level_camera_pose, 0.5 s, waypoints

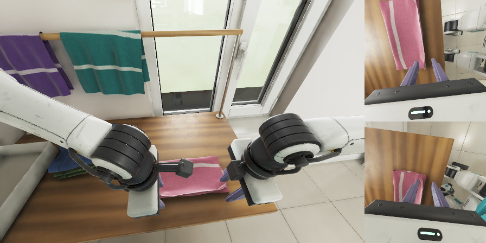R 134 416 169, -10 99 11, 12 12 -99, 43. L -65 417 151, 7 99 13, 13 12 -98, 44. Base. Head 0 42. Camera 468, 0 67 74, 100 0 0
R533604292490599511512512401043 L484604288507599513513512402044 B500500500 E500500

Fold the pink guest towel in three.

R531600297489599504512506401050 L484600293510599507513506401050 E499500
